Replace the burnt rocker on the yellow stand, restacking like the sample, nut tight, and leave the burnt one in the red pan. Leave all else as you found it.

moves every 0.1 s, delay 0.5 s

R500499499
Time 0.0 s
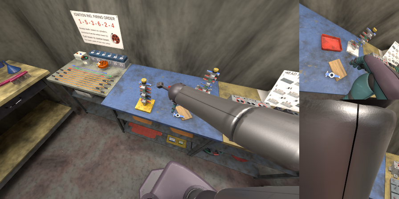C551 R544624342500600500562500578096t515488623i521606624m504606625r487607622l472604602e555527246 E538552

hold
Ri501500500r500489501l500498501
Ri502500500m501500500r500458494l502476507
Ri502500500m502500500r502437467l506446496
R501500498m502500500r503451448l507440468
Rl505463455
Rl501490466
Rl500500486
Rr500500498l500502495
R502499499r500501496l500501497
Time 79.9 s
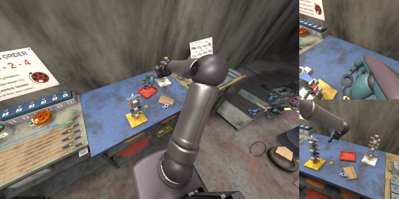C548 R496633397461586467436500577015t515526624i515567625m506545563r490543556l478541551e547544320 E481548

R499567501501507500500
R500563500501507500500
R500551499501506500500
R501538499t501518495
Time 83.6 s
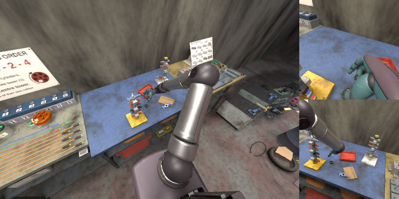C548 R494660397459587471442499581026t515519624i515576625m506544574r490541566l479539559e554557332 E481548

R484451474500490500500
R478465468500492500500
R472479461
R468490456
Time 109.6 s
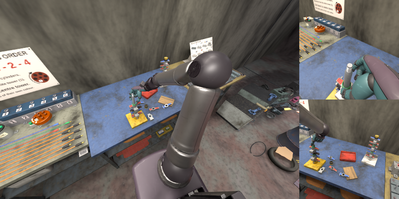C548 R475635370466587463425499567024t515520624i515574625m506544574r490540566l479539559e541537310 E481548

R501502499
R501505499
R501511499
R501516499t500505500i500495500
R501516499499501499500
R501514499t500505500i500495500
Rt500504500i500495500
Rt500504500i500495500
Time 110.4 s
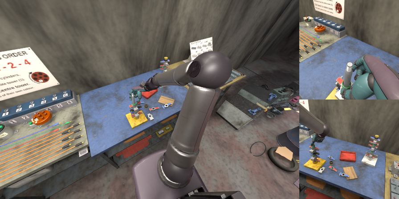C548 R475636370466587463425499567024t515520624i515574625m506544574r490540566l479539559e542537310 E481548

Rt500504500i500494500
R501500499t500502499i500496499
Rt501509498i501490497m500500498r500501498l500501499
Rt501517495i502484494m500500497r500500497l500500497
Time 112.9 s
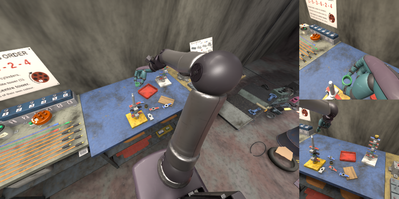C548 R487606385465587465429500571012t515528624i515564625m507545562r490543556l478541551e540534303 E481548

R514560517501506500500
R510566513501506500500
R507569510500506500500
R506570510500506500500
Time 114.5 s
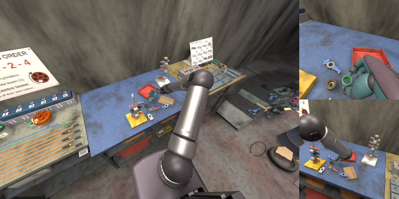C548 R505679409457586473448501586012t514528624i515564625m507545562r490543556l478541551e558572341 E481548

R500503499t500499500i500501500
Rt500497500i500503500
Rt500495500i500505500
hold
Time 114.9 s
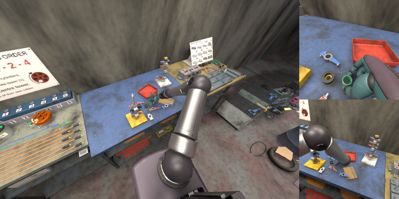C548 R505689409456586474450500586012t514528624i515564625m507545562r490543556l478541551e560580344 E481548

Rm500499503r500498502l500499502
Ri500501500m500498507r500499504l500499503
Ri500501500m500498508r500498507l501498506
Rm500499507l500500504
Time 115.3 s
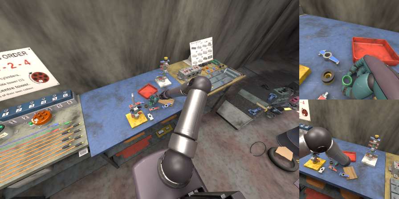C548 R505690409456586475450500587017t514525624i515568625m507545562r490543556l478541551e561580344 E481548

Rm500501505r500500503l500500502
R499499499m500500502r500500502l500500502
Rm500501502r500500502
hold
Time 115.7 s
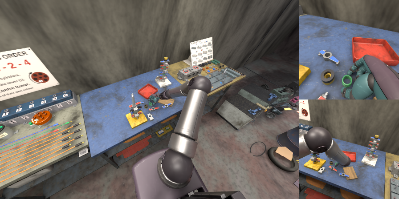C548 R505690409456586475450500587020t514522624i515571625m507543567r490542559l478540553e561580344 E481548

Rr500500502l501500501
Rr500499501l501500501
Rr500499501
Rl500500501
R500496499
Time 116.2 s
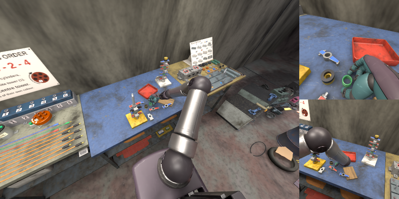C548 R505690409456586475450500587021t514522624i515571625m507544574r490541565l478540558e561580344 E481548

R500490498
R499479498
R499466497500499500500
R495453493500496500500t501496500i500504500
R490445486500492500500
R484440478500489500500
R480438473500486500500t500499500
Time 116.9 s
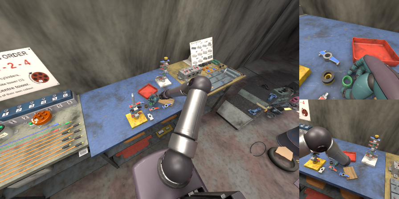C548 R505688409456586475450500587021t514522624i515571625m507544574r490540566l478539559e561578343 E481548

R477437470500484500500
R476437468499482500500e477461474
R475440467499483500500
R474446465499485500500
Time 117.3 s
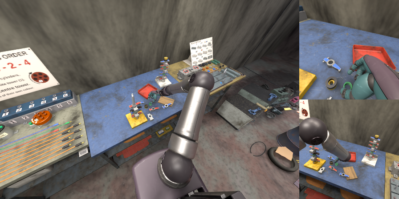C548 R503674406458587473446500584026t515519624i515575625m507544574r490540566l478539559e557566337 E481548

R472457462500488500500
R469469459500491500500
R466482456500494500500
R464491454
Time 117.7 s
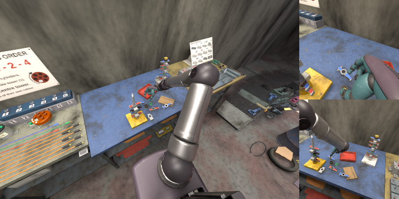C548 R496654397463587466432500574027t515518624i515575625m507544574r490540566l478539559e551553329 E481548

R467497457
R473500465
R482501476
hold
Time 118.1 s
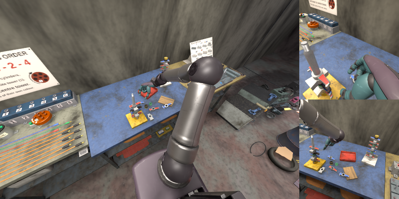C548 R487641385468587462423500564027t515518624i515575625m507544574r490540566l478539559e546544320 E481548

R497499494
hold
hold
hold
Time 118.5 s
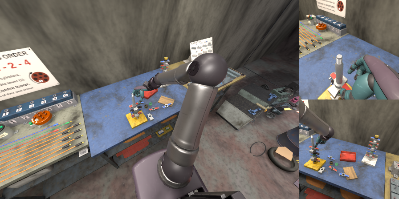C548 R477639372469587461422500563027t515518624i515575625m507544574r490540566l478539559e543540315 E481548

R501502499
R501506499500501500500
R501512499500502500500
R501516499500503500500t500505500i500495500
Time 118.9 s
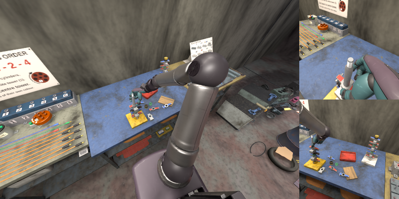C548 R475639370469587461422500563027t515518624i515575625m507544574r490540566l478539559e543539314 E481548

R500516499500503500500
R500513499500503500500t500505500i500495500
R500508499t500504500i500495500
Rt500503500i500495500
R501501499t500503500i500495500
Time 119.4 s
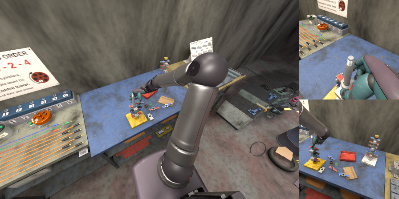C548 R475642370468587461423500564026t515518624i515575625m507544574r490540566l478539559e543541316 E481548

Rt500504500i500494500
Rt500504499i500495499
Rt501512497i502487496m500500497r500500498l501500498
Rt501521494i503480493r500500497
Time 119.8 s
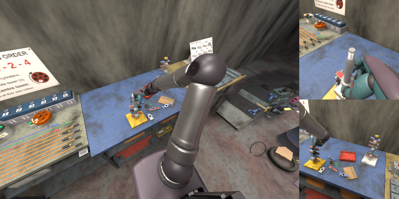C548 R475646370467587462425500566017t515525624i515568626m507544574r490540566l478539559e544542317 E481548

R500496499t502522493i504479492m500500497r500500497l501500497
R500490499t502523493i504478492m500500497r500500497
R500477499m500500497r500500497l500500498
R501463499m500500497r500500497l500500498
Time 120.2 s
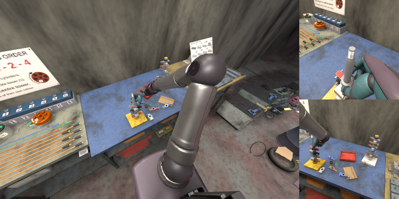C548 R475646370467587462425500566015t515525625i515566626m507544574r490540566l478539559e544542317 E481548

R501451499i502478492m500500497r500500497l500500498
R501445499
R500442499m500500497r500501497l500501498
R501441499
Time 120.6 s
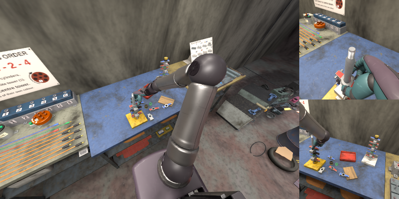C548 R475645370467587462425500566013t515527624i517565625m507544570r490540562l479540556e544541316 E481548

R502442499m500500497l500501498
R504444499
R515454501500501500500m500501498r500501499l500501499
R530467504500502500500
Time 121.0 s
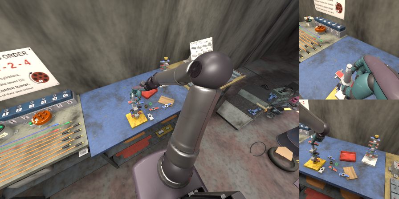C548 R475630370467587463425500566013t515527624i515565625m507544566r490540559l479540554e540535305 E481548

R547483508500503500500
R560495511499503501500r499502499
R565506512499504500500
R565515511499504500500
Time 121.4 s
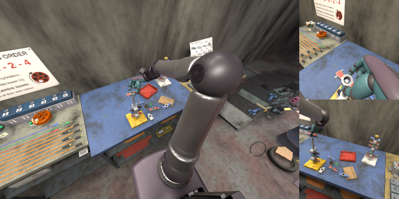C548 R476612370467587463425500566013t515527624i515564625m507544563r490541557l478541552e537531296 E481548

R557524509500504500500
R549533507500504500500
R539544504500504500500
R529554502500505500500
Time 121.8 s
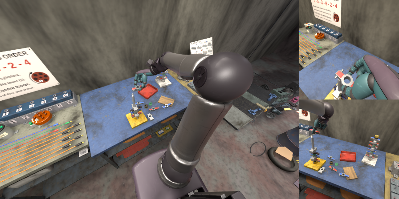C548 R490606373466587464427500569013t515527624i515564625m507545562r490542556l478542551e540530294 E481548

R521563500500505500500
R516568499501505500500
R514571499501504499500
R513572498501504499500
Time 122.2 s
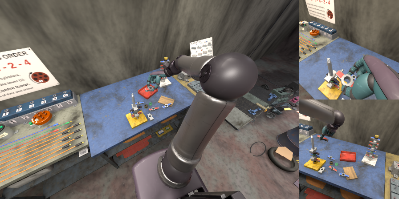C548 R508614377464586465431500572013t515527624i515564625m507545562r490543556l478542551e545533299 E481548

R512572499500504499500
R512572498500505500500
R511571498500505500500
R509569498500505500500
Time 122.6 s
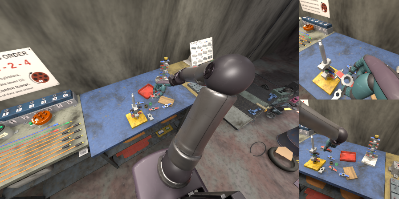C548 R515634377462586467434500575013t515527624i515564625m507545562r490543556l478542551e552538307 E481548

R506566498501504499500
R504562499501504499500
R501553498
R501542498500502500500
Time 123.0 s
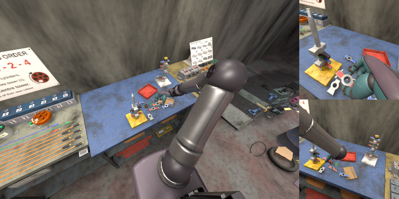C548 R519658377460586468438500578013t515527624i515564625m507545562r490543556l478542551e562549318 E481548

R500529499
R500518499i503479493
R500509499t501511497i501490497
R500504499t500499500i501500500
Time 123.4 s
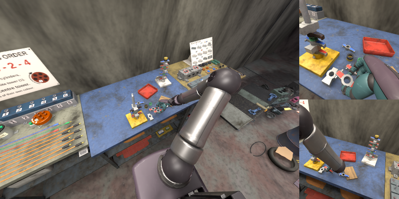C548 R521679377459586470442500581013t515527624i515564625m507545562r490543556l478542551e571563327 E481548

Rt500497500i500502500
Rt500496500i500504500
Rt500494500i500507500m500499503r500498502l500499502
Rt500496500m500498507r500499504l501498503
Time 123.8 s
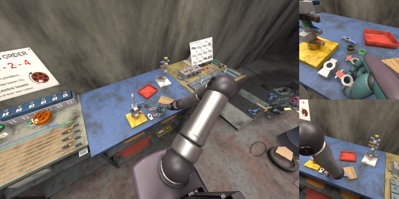C548 R521689377459586471443500582013t515527624i515565625m507545562r490543556l478542551e575570330 E481548

Rt500498500m500499508r501497505l501498505
Rm499499507r500499506l500500504
R500498499m499500505l500500502
R500494499r500501503l500500502
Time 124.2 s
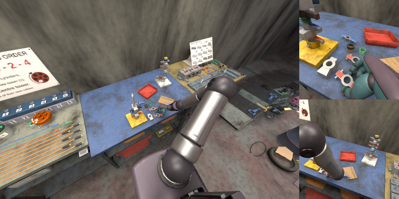C548 R521690377459586471443500582019t515523624i515568625m507545562r490543556l478542551e575570330 E481548

R499486499m500501502r500500502e492487496
R498473499r500500502l500500502
R495461500t500493500i500507500
R488451501500502500500t500482500i500518500l501500501
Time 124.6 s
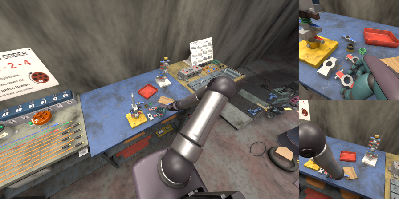C548 R521690377459586471443500582024t515520624i515573626m506543572r490540563l478540556e575570330 E481548

R478446503500503500500
R469443505500504500500l501499501
R462443506500504500500
R459443507500504500500
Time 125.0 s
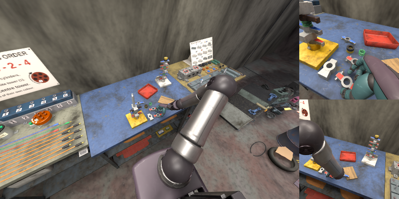C548 R520685377459586471443500582024t515520624i515574626m506544574r490540565l478540558e572564327 E481548

R458445505500504500500
R457451501
R456459496500503500500
R454470488
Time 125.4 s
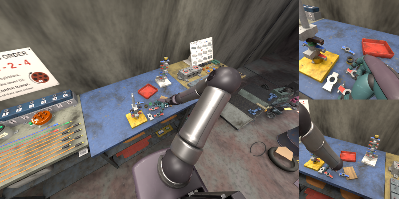C548 R514668378458586472446500584050t515503624i515591626m506544574r490540566l479539560e562551321 E481548

R453481482
R452490475
R454496473
R461499475
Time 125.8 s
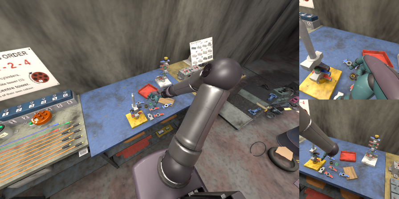C548 R500651380457587474449501586051t515502624i515592626m506544574r490540566l479539560e551541313 E481548

R472500481
R484500488
hold
hold
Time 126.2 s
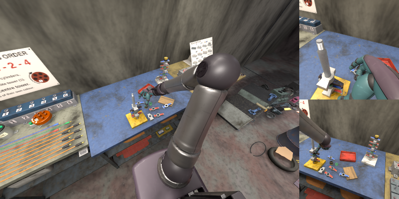C548 R485644375457587475450501587051t515502624i515592626m506544574r490540566l479539560e545537309 E481548

hold
hold
R501502499
R501506499
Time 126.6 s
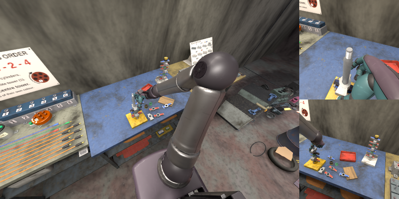C548 R476645370457587475450501587051t515502624i515592626m506544574r490540566l479539560e544536308 E481548

R501512499501501500500e505506510
R501516499t500506500i500496500
R501516499
R501513499t500505500i500496500
R501508499t500505500i500496500
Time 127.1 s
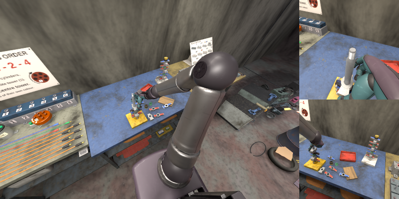C548 R476645369457587475450501587051t515502624i515592626m506544574r490540566l479539560e544536308 E481548

Rt500505500i500496500
Ri500496500
Rt500505500i500495500
Rt501514499i501486499m500500497r500500498l500500498
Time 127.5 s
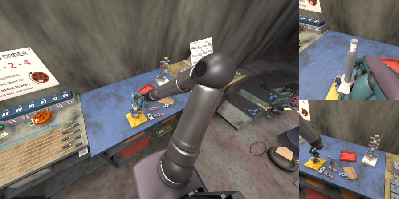C548 R476650369457587476451500587044t515507624i515588626m506544574r490540566l479539560e547540313 E481548

Rt501523497i501477497r500500497
R500496499t501525497i502476497m500500497r500500497l501500497
R500491499t501526496i502474496m500500497r500500497
R500479499m500500497r500500497l501501497
R501466499500500501500t502526496m500500497r500500497
R501454499m500500497r500500497l500500498
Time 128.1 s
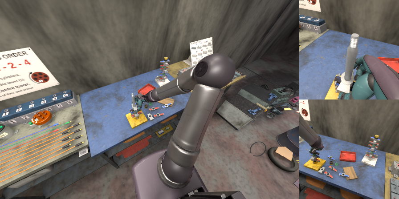C548 R476651369457587476451500587040t515510624i515585625m506544573r490540565l479539559e547540314 E481548

R501446499m500500497r500501497l500500498
R500443499
R501442499m500500497r500501498l500501498
R501442499
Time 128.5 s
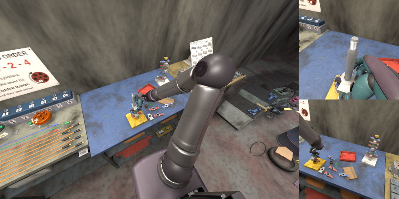C548 R476648369457587476451500587038t514511624i515584625m506544569r490540561l479540555e544537309 E481548

R501441499
R502443501m500501499r499501499l500501499
R505447504
R512457513
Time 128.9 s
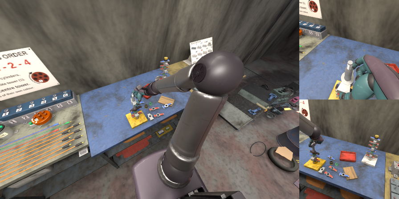C548 R476631369456587476451500587038t514511624i515584625m506544565r490541558l479540553e537530295 E481548

R523472525
R534486538
R543497547
R547503552
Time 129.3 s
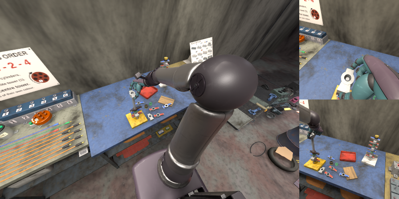C548 R476613370456587476451500587039t514511624i515584625m506545563r490542557l478541551e533527283 E481548

R547506553
R545510551
R541516547
R536525541
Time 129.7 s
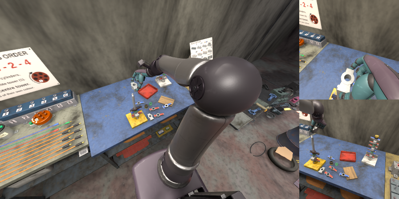C548 R483604378456587476451500587039t514511624i515584625m506545563r490542556l478541551e535529289 E481548

R530534535
R524545528
R518555522
R513562517
